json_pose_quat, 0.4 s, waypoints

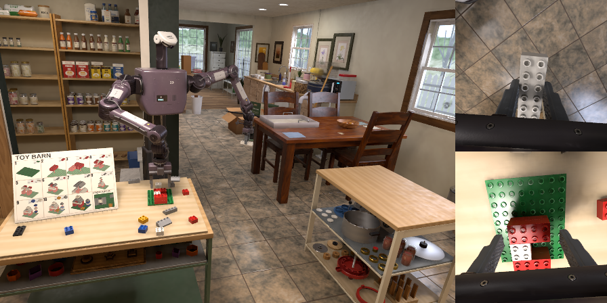R 513 -184 83, -1 0 -100, 28 96 0, 76. L 67 674 82, 0 0 -100, -58 82 0, 30. Base. Camera 1887 -663 789, -79 51 -33, 52 85 5
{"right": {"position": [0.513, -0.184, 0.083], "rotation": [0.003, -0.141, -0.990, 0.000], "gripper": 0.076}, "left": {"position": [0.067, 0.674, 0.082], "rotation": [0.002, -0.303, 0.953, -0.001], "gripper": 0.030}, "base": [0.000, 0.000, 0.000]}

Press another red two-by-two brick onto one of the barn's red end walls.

{"right": {"position": [0.526, -0.094, 0.095], "rotation": [0.003, -0.099, -0.995, -0.001], "gripper": 0.050}, "left": {"position": [0.068, 0.674, 0.081], "gripper": 0.000}}
